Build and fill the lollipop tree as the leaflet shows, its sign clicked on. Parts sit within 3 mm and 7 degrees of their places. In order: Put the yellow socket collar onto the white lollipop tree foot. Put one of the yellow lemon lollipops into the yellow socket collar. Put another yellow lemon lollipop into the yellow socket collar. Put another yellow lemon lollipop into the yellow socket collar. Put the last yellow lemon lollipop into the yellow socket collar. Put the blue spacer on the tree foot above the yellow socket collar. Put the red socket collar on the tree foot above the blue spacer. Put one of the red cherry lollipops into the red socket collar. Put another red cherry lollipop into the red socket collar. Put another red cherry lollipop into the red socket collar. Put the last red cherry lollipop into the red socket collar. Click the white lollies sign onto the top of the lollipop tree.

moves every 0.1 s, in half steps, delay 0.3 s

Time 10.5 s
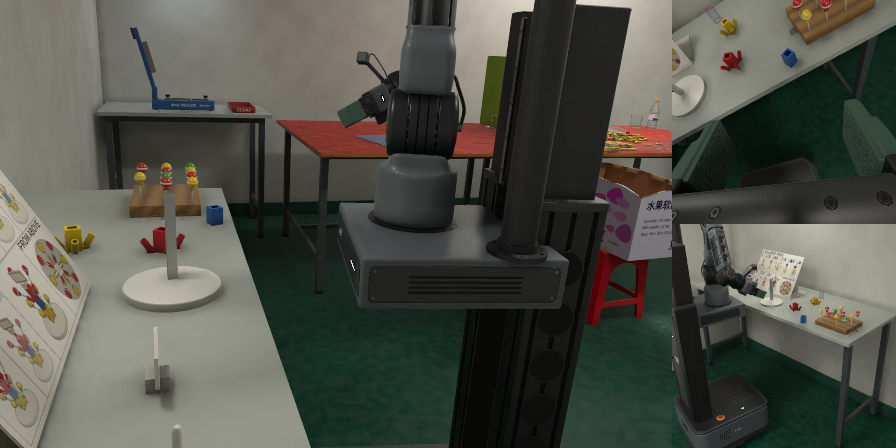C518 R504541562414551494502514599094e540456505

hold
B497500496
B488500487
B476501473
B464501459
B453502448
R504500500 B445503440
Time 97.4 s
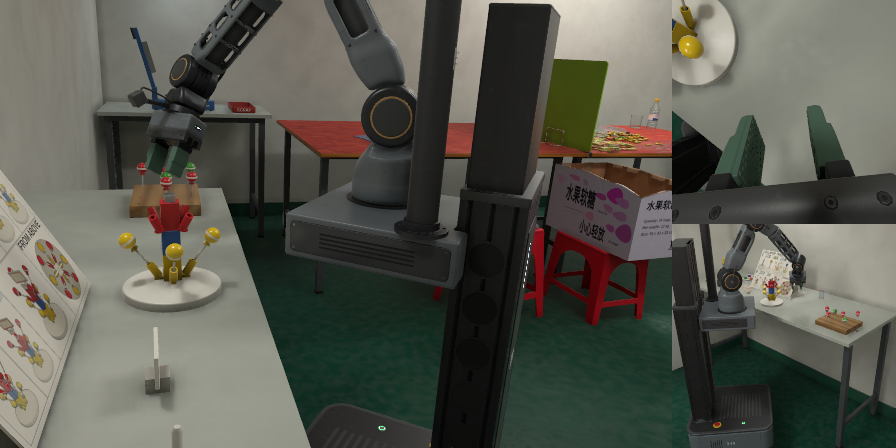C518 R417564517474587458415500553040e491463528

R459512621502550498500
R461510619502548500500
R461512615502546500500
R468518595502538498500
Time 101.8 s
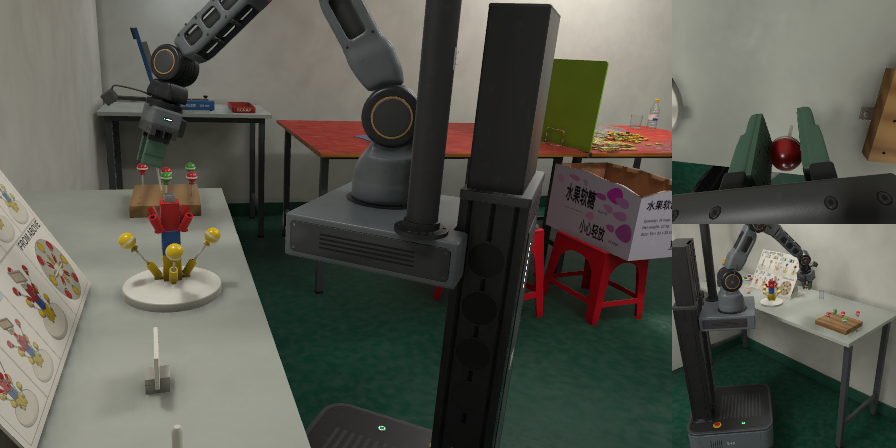C518 R410560515477596485443500582025e491463521

R523470378510474488500
R523470378510474490500
R523470378510474490500
R523470376510474490500
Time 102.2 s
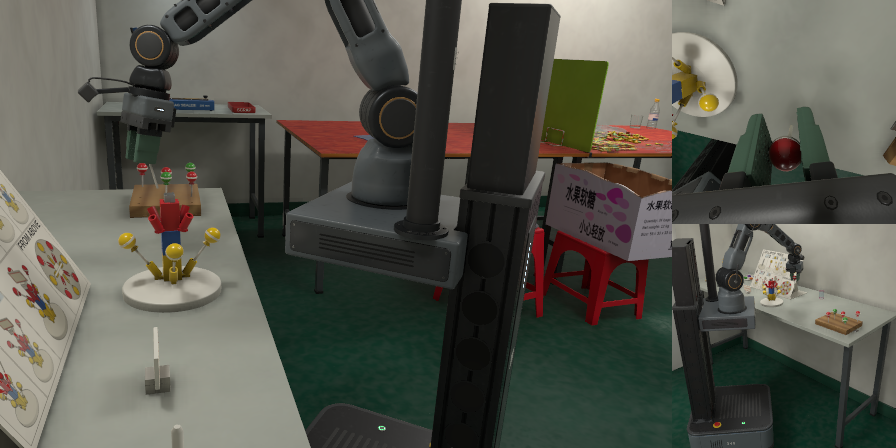C518 R415553488489599489429499570025e493463512

R523472376510476490500
R523476376512476490500
R523482378512478490500
R520494388512480492500
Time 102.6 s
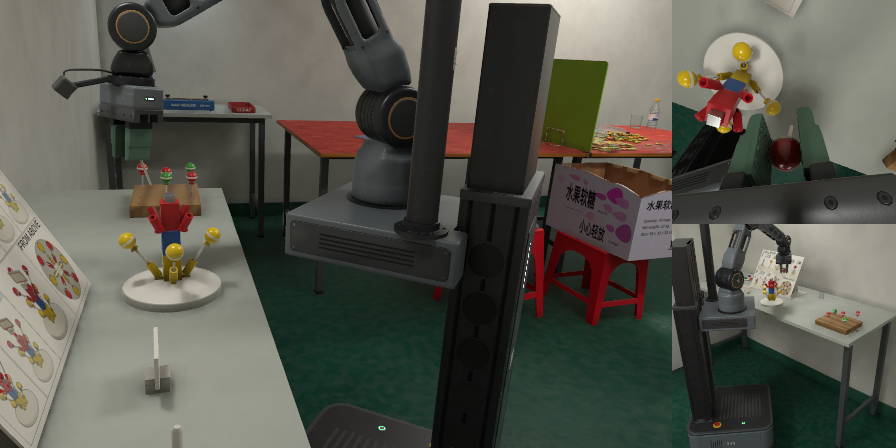C518 R420547462497600496417499556025e491465501

R518524428508486496500
R515552470504494498500
R510548498500498498500
R508532508
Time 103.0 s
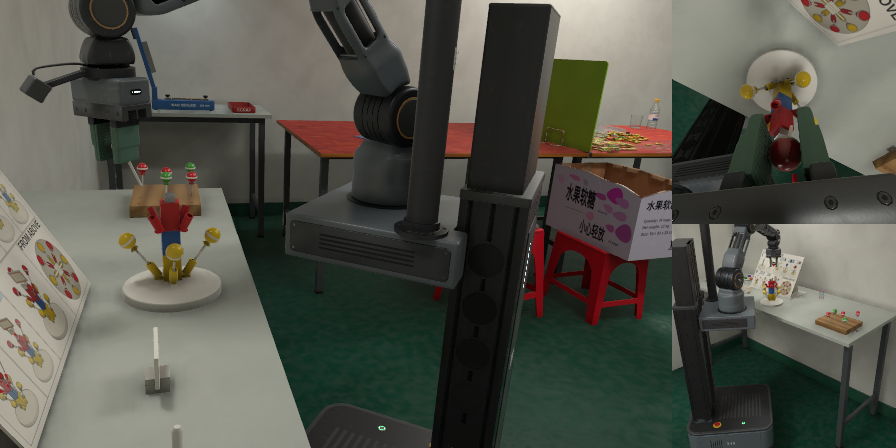C518 R425545441502600505410500544025e488473488

R504514508
hold
hold
hold
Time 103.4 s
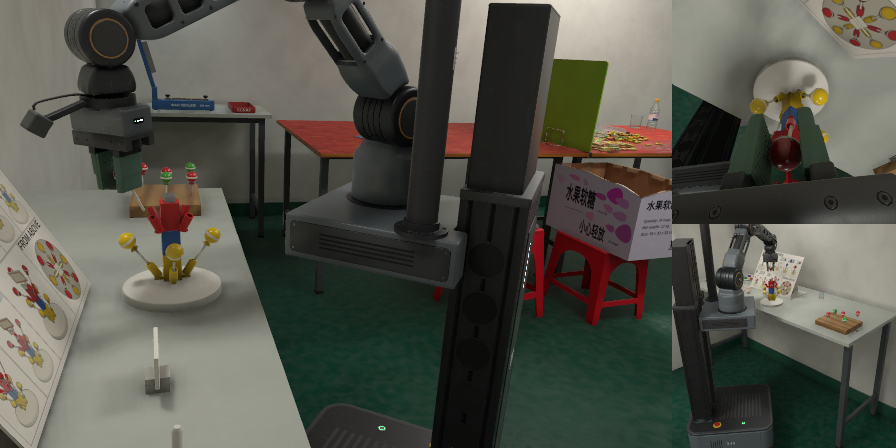C518 R427554440503600506409500543025e487474487

hold
R502502502502500498500
R504506504504500496500
R506510504504502496500
R506510504504502496500
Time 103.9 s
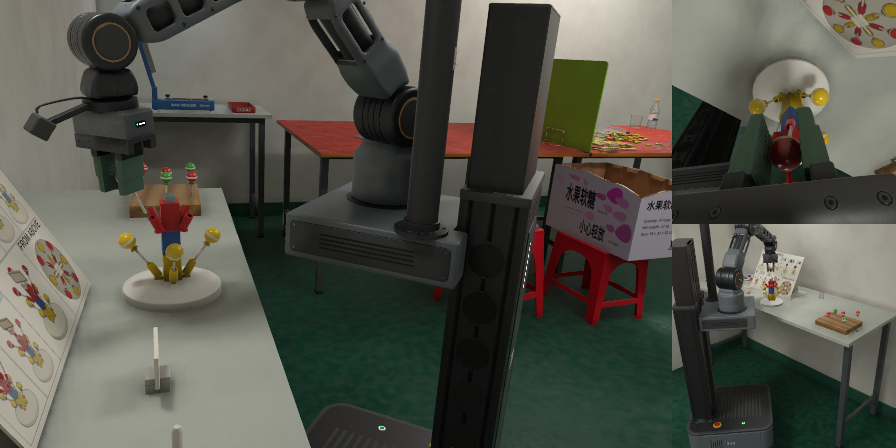C518 R427554440503600506410500543025e487474487

R504510504
R502510506
R502510506
R504508506
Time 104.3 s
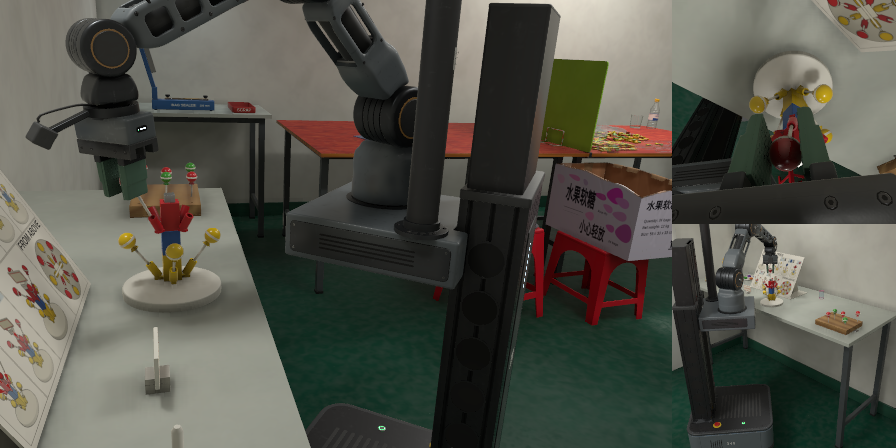C518 R428557441506599509410502543025e486475486

R504508506
R502508506
R502508506
R502510506
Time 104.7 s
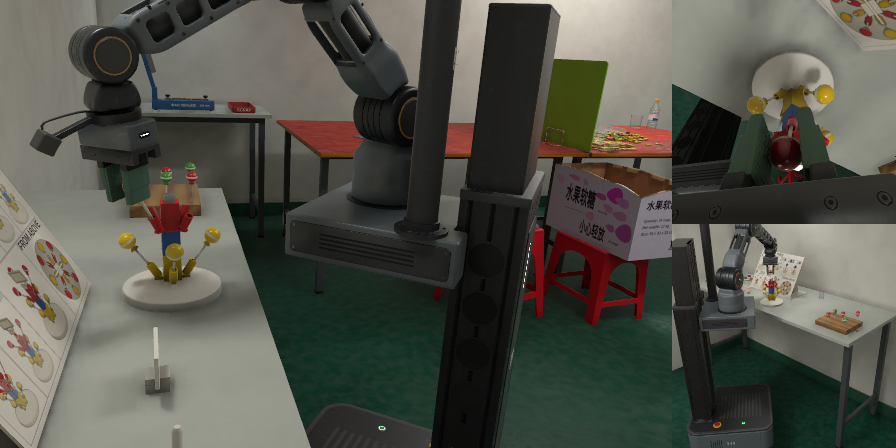C518 R428559443506599509410502543025e486475487

R502510506
R502508504
R502504502
hold
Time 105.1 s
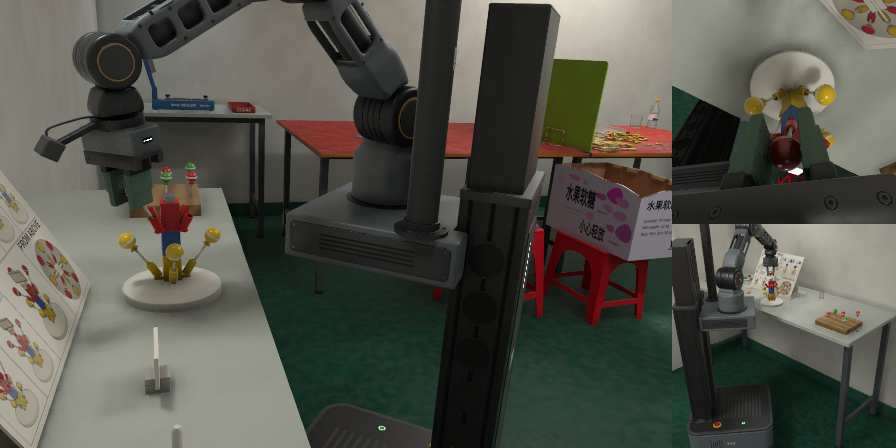C518 R429561444506599509410502543025e486475487

hold
R500500500500500500516
hold
hold
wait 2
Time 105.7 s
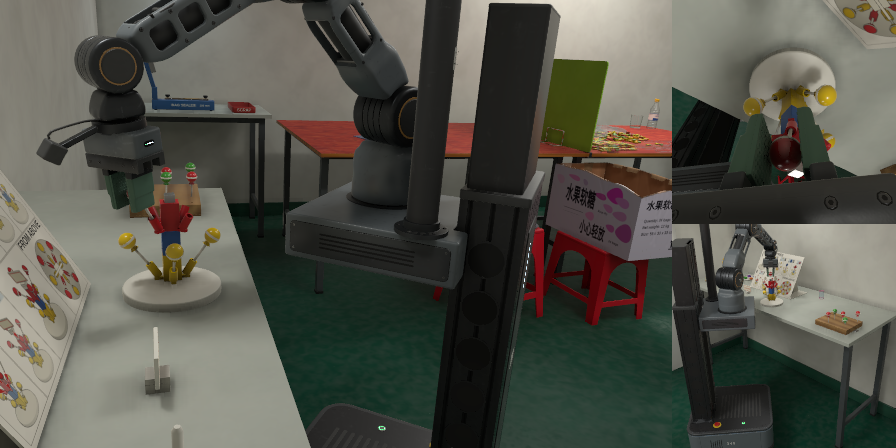C518 R429561444506599509410502543025e486475487

hold
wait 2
R500488500
R498474500
R496452506498502500500
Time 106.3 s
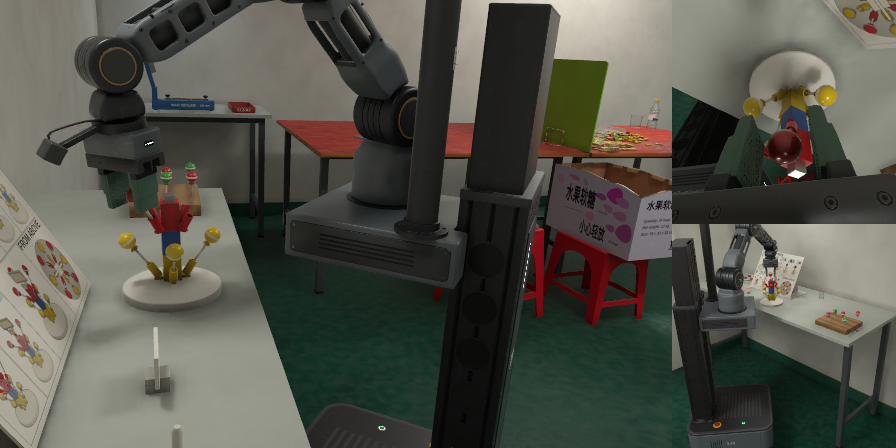C518 R429561444506599509410502543041e486475487

R496438518498504502500
R493450556494510504500
R490476594490516506500
R487498618488522508500
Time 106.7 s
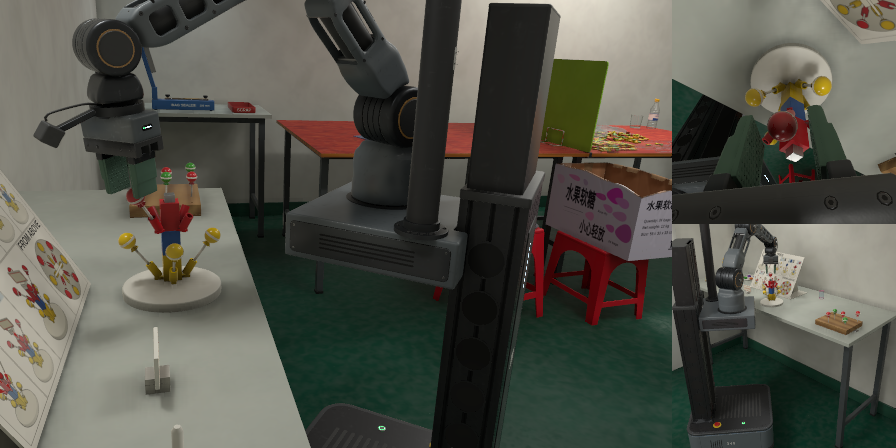C518 R428551447505600507411501545041e488472490

R487508624488524508500
R487514624488526508500
R485518626488528510500
R485518626490528512500
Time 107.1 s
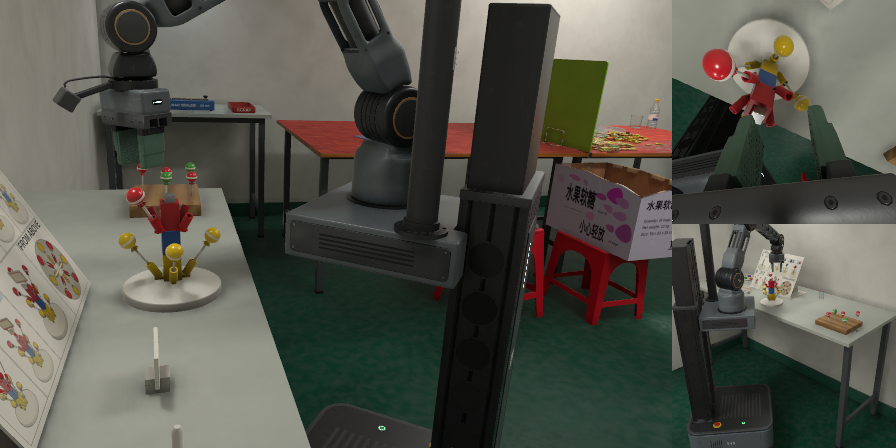C518 R426550468501600499418502557041e494464503

R485518624492528512500
R485520626492530512500
R485522626492530512500
R485522626492530512500
